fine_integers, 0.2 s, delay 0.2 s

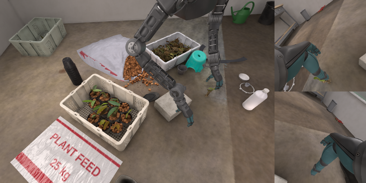R 366 -353 288, 0 0 -100, 100 0 0, 96, tips 15 -12 123, 21 106 124, 4 106 125, -13 107 122. L 312 96 242, 0 0 -100, -99 17 0, 84, tips 15 3 125, 21 -96 126, 4 -96 125, -12 -97 122. Base. Camera 504 -868 1130, -47 38 -79, 63 78 0
36621,-35309,28821,-22206,-22218,-9,9600,1493,-1202,12307,2112,10564,12424,394,10632,12533,-1255,10667,12163,31214,9570,24242,-20283,23973,18,8438,1535,322,12462,2100,-9617,12563,403,-9615,12528,-1245,-9672,12162,0,0,0

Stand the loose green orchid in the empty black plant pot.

36640,-35314,28829,-22210,-22221,-7,9600,1492,-1200,12307,2112,10562,12425,393,10631,12533,-1256,10666,12164,30818,16279,19684,-17025,26391,-25,6255,1529,-658,12461,2097,-8672,12553,406,-8422,12529,-1244,-8604,12163,-2,-3,0
